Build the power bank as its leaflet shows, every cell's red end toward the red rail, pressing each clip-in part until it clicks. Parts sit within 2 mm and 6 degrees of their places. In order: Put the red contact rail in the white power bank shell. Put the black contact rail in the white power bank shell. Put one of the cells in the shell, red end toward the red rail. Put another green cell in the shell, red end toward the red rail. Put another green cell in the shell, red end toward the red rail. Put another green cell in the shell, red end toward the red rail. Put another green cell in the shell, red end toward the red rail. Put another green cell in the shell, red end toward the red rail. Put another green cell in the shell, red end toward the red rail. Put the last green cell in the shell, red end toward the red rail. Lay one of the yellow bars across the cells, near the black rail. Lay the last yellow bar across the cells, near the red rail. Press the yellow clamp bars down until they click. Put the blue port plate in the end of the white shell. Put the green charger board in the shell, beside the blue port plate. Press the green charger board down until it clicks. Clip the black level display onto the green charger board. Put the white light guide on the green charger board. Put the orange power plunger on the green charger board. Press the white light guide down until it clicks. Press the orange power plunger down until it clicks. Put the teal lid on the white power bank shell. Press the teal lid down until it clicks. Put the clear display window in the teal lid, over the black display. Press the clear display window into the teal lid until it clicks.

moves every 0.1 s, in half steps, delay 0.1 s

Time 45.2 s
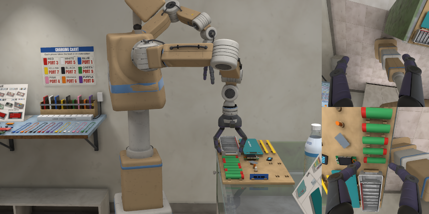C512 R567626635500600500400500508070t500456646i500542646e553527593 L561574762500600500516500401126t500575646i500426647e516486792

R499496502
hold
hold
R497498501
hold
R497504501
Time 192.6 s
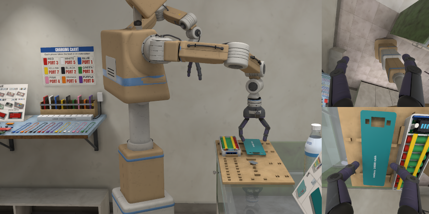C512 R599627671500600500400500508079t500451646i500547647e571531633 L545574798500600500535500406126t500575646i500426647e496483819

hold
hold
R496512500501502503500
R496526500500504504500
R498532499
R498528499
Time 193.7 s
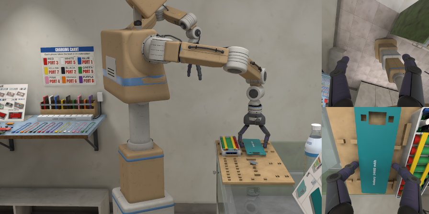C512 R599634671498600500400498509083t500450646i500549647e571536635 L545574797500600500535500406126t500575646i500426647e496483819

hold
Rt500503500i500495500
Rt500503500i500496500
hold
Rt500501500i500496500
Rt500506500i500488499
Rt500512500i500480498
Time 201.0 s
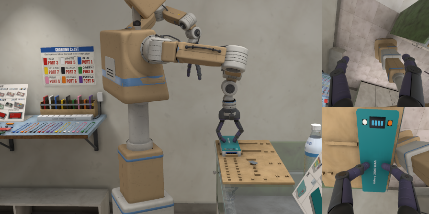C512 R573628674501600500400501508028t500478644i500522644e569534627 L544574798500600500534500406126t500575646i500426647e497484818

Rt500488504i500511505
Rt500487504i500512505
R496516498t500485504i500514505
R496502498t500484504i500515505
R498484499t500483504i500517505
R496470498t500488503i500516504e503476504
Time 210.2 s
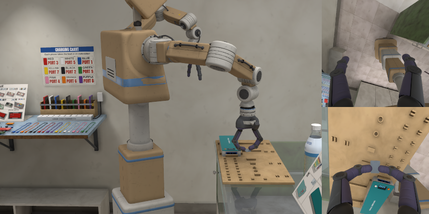C512 R582626630500600500401500488012t500485630i500514631e551528596 L545574797500600500535500406126t500575646i500426647e496484819

R478498536500590500500
R479498534500592500500
R477498533502592501500
R476498535502592501500e515504519
R478498536502592501500e518502522
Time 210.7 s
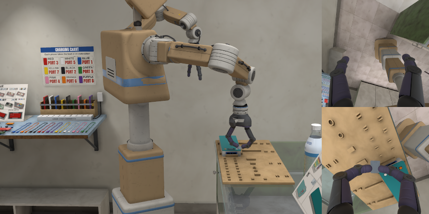C512 R577626639500600500425500566012t500485630i500514631e553530598 L545574797500600500535500406126t500575646i500426647e496484818

R478500536500592500500e518504522
R477504538500592500500
R475510539502584501500
R475516537502568501500
R483510525500542500500
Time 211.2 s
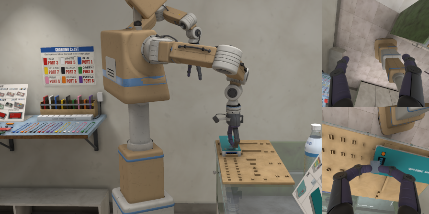C512 R572629649500600501495499600012t500485630i500514631e557532603 L545574797500600500535500406126t500575646i500426647e496484818

R494502508500516500500
hold
hold
R499500502501500498500
R498504504
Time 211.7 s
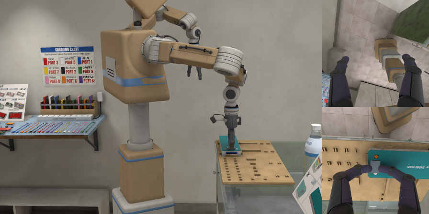C512 R571630651500600501508499600012t500485630i500514631e559534605 L545574797500600500535500406126t500575646i500426647e496484818

R498506504
R497506501
R497504501499502497500
hold
R497498501500500500500
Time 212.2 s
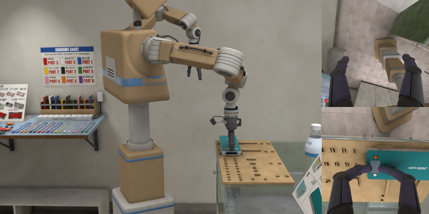C512 R571632651501600501509499600012t500485630i500514631e559535606 L545574797500600500535500406126t500575646i500426647e496484818

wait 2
Ri500495498
Rt500501499i500498499
Rt500499500i500501500
Rt500496500i500503500
Rt500494501i500506500
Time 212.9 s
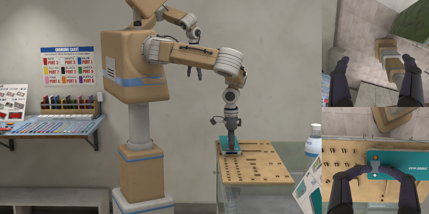C512 R571632651501600501509499600012t500485630i500514631e559535606 L545574797500600500535500406126t500575646i500426647e496484818

Rt500487502i500514500
Rt500487502
Rt500489501i500506500
Rt500492501
Rt500502499i500499500
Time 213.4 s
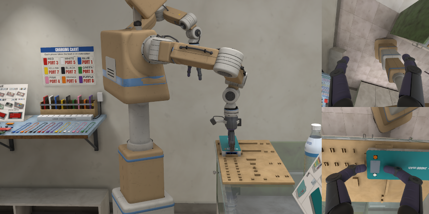C512 R571632651501600501509499600039t500471631i500526631e559535606 L545574797500600500535500406126t500575646i500426647e496484818

Rt500505499
Rt500506499
Ri500499500
hold
hold
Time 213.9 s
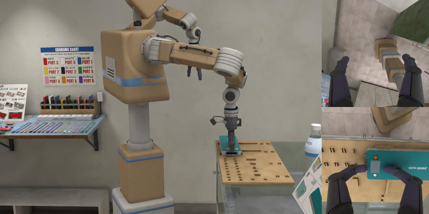C512 R571632651501600501509499600034t500474630i500525631e559535606 L545574797500600500535500406126t500575646i500426647e496484818

R497492501
R497488501
hold
hold
hold
Rt500511500i500488500
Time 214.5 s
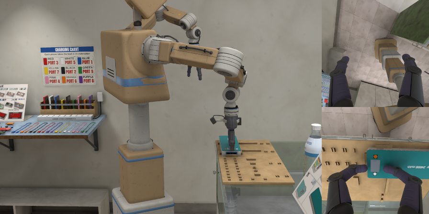C512 R571631651501600501509499600033t500474630i500525631e559534606 L545574797500600500535500406126t500575646i500426647e496484818

hold
Rt500509500i500488500
Rt500506500i500495500
Rt500497499i500497498
Rt500504496i500487493
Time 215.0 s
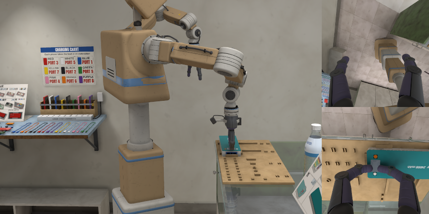C512 R571631651501600501509499600008t500487631i500512631e559534606 L545574797500600500535500406126t500575646i500426647e496484818

Rt500500499i500497499
Rt500508496i500489494
Rt500501502i500506504
hold
R497498501i500507504
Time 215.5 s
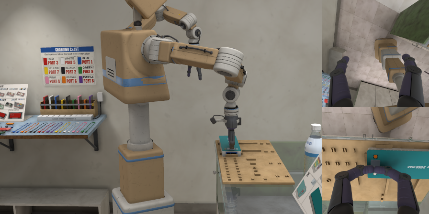C512 R571631651501600501508499600000t500489629i500506628e559534606 L545574797500600500535500406126t500575646i500426647e496484818

R497500501499498502500
R496504500
R496508500
R497506501
hold
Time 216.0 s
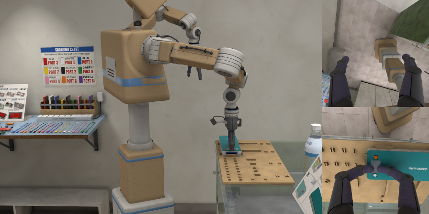C512 R571632651500600500508500600005t500489629i500511630e559535606 L545574797500600500535500406126t500575646i500426647e496484818

hold
hold
R497494501t500486501i500514501
R497482501t500474502i500525501
R497470501i500522500
R496462500t500491501i500510500
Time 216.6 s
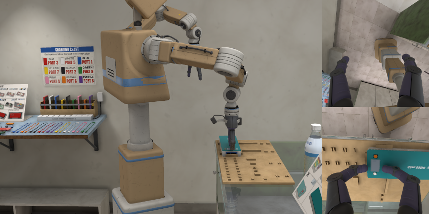C512 R571630651500600501508499600039t500470631i500527631e559535606 L545574797500600500535500406126t500575646i500426647e497484818

R496458500t500501500
R495454497i500498500
R491452491t500502499e498468495
R486450487t500501499e495458491 Le506502496
R480448481e487458485 Le505504498
